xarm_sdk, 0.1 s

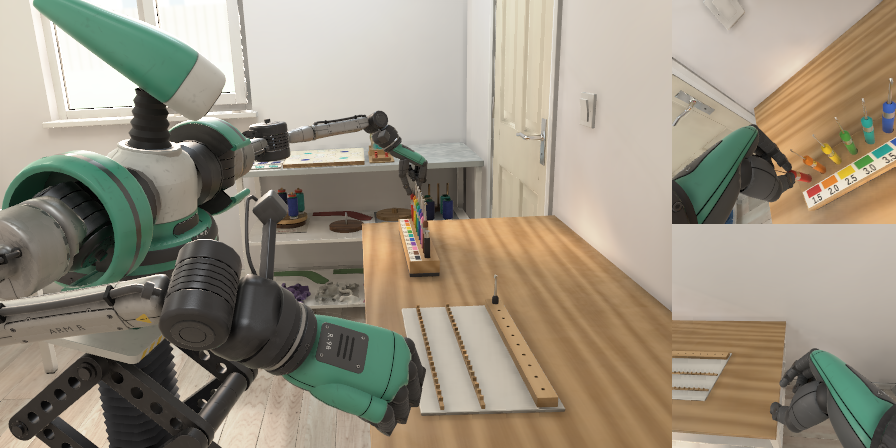R 512 -388 211, 2 60 -80, 100 -3 -1, 13, tips 15 27 124, 15 67 126, 6 44 74, -10 41 66, -21 39 60. L 410 765 133, -1 0 -100, -98 -22 1, 0, tips 15 -35 124, 16 -53 126, 6 -44 69, -10 -41 62, -21 -40 56. Base. Camera 603 -880 522, -24 93 -28, 97 24 -5
right.set_servo_cartesian([512.2, -387.9, 210.6, -179.6, -37.0, 87.9])
right.set_gripper_position(118)
right.move_thumb(15.3, 26.9, 124.3)
right.move_index(15.4, 66.7, 125.6)
right.move_middle(6.5, 43.8, 74.0)
right.move_ring(-9.7, 40.5, 65.7)
right.move_little(-21.3, 39.1, 59.5)
left.set_servo_cartesian([409.5, 764.7, 132.7, 179.4, 0.2, -77.5])
left.set_gripper_position(0)
left.move_thumb(14.8, -35.5, 124.3)
left.move_index(16.5, -52.6, 125.7)
left.move_middle(6.1, -43.6, 69.3)
left.move_ring(-9.9, -41.0, 61.7)
left.move_little(-21.4, -39.6, 56.3)
base.move(0.0, 0.0, 0.0)

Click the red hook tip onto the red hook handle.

right.set_servo_cartesian([512.4, -387.6, 210.3, -179.6, -37.0, 87.9])
right.set_gripper_position(119)
right.move_thumb(15.2, 27.0, 124.3)
right.move_index(14.8, 66.2, 125.3)
right.move_middle(6.4, 43.7, 74.0)
right.move_ring(-9.8, 40.6, 65.6)
right.move_little(-21.1, 39.1, 59.6)
left.set_servo_cartesian([410.4, 765.2, 131.6, 179.6, 0.3, -77.5])
left.set_gripper_position(24)
left.move_thumb(14.8, -31.0, 124.3)
left.move_index(15.6, -59.0, 125.6)
left.move_middle(6.1, -43.6, 69.2)
left.move_ring(-10.0, -41.2, 62.2)
left.move_little(-20.5, -39.6, 56.4)
base.move(-0.1, 0.0, 0.0)
